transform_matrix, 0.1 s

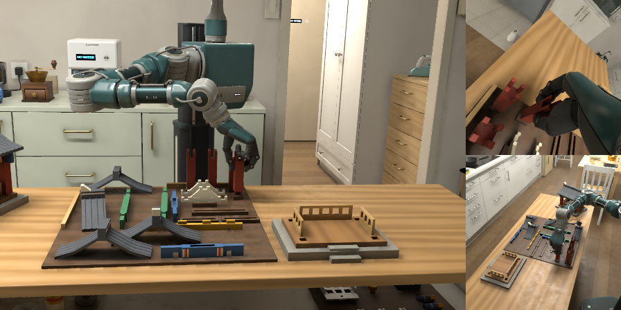R 440 -142 101, -2 0 -100, 41 91 -1, 19, tips 15 31 125, 24 64 126, 6 65 125, -10 40 61, -21 40 55. Base. Camera 1577 -860 480, -82 51 -25, 52 86 3
matrix: -0.913 0.409 -0.020 0.440 0.409 0.913 -0.005 -0.142 0.016 -0.012 -1.000 0.101; gripper: 0.019; thumb: 0.015 0.031 0.125; index: 0.024 0.064 0.126; middle: 0.006 0.065 0.125; ring: -0.010 0.040 0.061; little: -0.021 0.040 0.055
base: 0.000 0.000 0.000

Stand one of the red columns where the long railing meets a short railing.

matrix: -0.913 0.409 -0.015 0.456 0.409 0.913 -0.007 -0.143 0.011 -0.012 -1.000 0.121; gripper: 0.005; thumb: 0.017 0.046 0.120; index: 0.023 0.055 0.123; middle: 0.006 0.059 0.122; ring: -0.010 0.040 0.059; little: -0.021 0.040 0.054
